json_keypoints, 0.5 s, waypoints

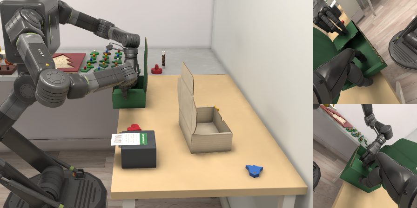R 377 -113 871, 4 38 -92, -3 92 38, 36, tips 15 21 124, 23 73 126, 6 71 125, -10 41 64, -21 39 57. L 386 69 824, 1 18 -98, 4 98 18, 64, tips 15 -4 124, 23 -82 125, 7 -84 125, -10 -41 65, -21 -39 59. Base. Camera 428 -1575 1455, 5 91 -40, 100 -6 1
{"right": {"points": [372.7, -158.7, 981.9, 377.8, -138.8, 860.4, 376.2, -86.7, 881.9], "thumb": [14.9, 20.5, 124.4], "index": [23.4, 72.7, 125.5], "middle": [6.3, 71.3, 124.7], "ring": [-9.5, 40.6, 63.8], "little": [-21.2, 38.6, 57.4]}, "left": {"points": [384.8, 47.3, 941.6, 388.1, 110.8, 831.4, 384.5, 27.9, 815.8], "thumb": [14.9, -3.9, 123.9], "index": [22.7, -82.3, 125.1], "middle": [6.6, -84.3, 124.8], "ring": [-9.5, -40.8, 64.7], "little": [-21.4, -39.1, 58.7]}, "base": [0.0, 0.0, 0.000]}

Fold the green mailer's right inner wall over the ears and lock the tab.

{"right": {"points": [372.8, -135.9, 977.3, 377.2, -139.3, 853.9, 376.0, -81.6, 866.3], "thumb": [15.4, 20.3, 124.9], "index": [24.1, 73.2, 125.3], "middle": [6.3, 75.0, 125.4], "ring": [-9.5, 40.6, 65.8], "little": [-21.3, 38.8, 59.5]}, "left": {"points": [382.9, 46.5, 933.1, 386.1, 111.7, 824.4, 382.0, 32.2, 807.2], "thumb": [14.9, -6.2, 124.3], "index": [23.7, -82.5, 124.8], "middle": [6.6, -84.4, 124.9], "little": [-21.0, -38.9, 58.0]}, "base": [0.0, 0.1, 0.000]}
